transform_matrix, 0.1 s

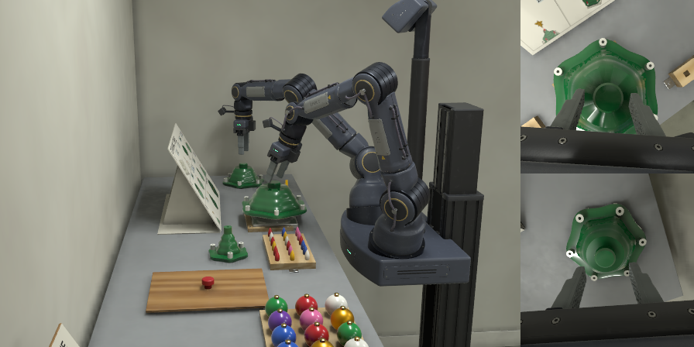R 459 -551 983, 0 0 -100, -34 -94 0, 54. L 392 -76 1004, 30 -26 -92, -64 -76 0, 56. Base. Camera 605 1850 1524, -8 -96 -26, -100 9 0
right matrix: 0.941 -0.339 0.000 0.459 -0.339 -0.941 0.003 -0.551 -0.001 -0.003 -1.000 0.983; gripper: 0.054
left matrix: 0.702 -0.644 0.303 0.392 -0.590 -0.765 -0.259 -0.076 0.399 0.004 -0.917 1.004; gripper: 0.056
base: 0.000 0.000 0.000

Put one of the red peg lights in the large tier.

right matrix: 0.941 -0.339 0.000 0.459 -0.339 -0.941 0.002 -0.551 -0.001 -0.002 -1.000 0.983
left matrix: 0.785 -0.539 0.304 0.396 -0.503 -0.842 -0.195 -0.057 0.361 0.000 -0.932 1.010; gripper: 0.024
